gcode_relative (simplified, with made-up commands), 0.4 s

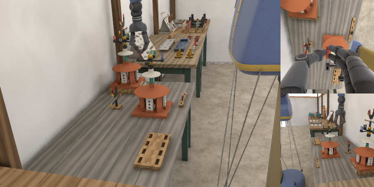R 670 -446 374, -4 1 -100, -100 8 4, 1, tips 0 -12 176, 15 12 178, -15 12 178. Base. Camera 327 1248 784, 19 -91 -38, -98 -18 -6

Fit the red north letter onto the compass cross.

G91 G1 X-2.8 Y69.1 Z24.3 A0.0 B0.0 C0.0 S0.2
